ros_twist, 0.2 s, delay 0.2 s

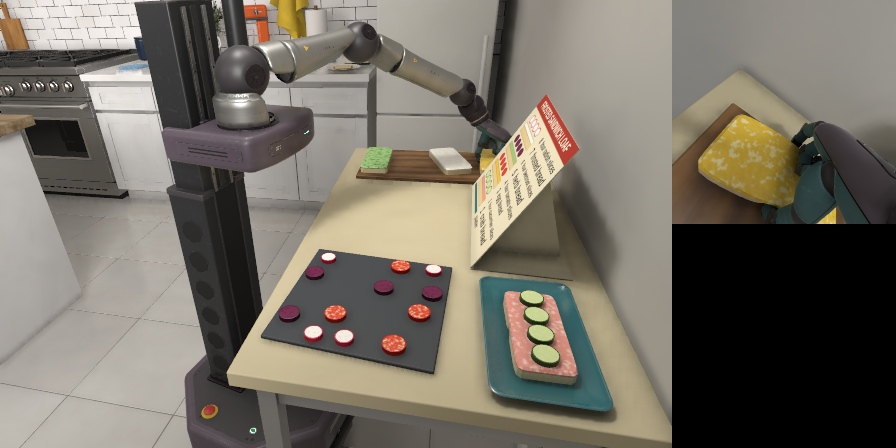R 536 574 27, 0 0 -100, 98 20 0, 42, tips 15 6 121, 15 83 115, 6 43 72, -10 40 64, -21 39 58. Base. Camera 683 -800 522, -40 78 -47, 90 44 -4

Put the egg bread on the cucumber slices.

twist: {linear: {x: -0.001, y: -0.001, z: 0.146}, angular: {x: 0.00, y: 0.00, z: 0.00}}
gripper: {position: 0.040}
thumb: {thumb_x: 0.000, thumb_y: 0.000, thumb_z: 0.000}
index: {index_x: 0.000, index_y: 0.000, index_z: 0.000}
middle: {middle_x: 0.000, middle_y: 0.000, middle_z: 0.000}
ring: {ring_x: 0.000, ring_y: 0.000, ring_z: 0.000}
little: {little_x: 0.000, little_y: 0.000, little_z: 0.000}
cmd_vel: {linear: {x: 0.000, y: 0.000}, angular: {z: 0.00}}
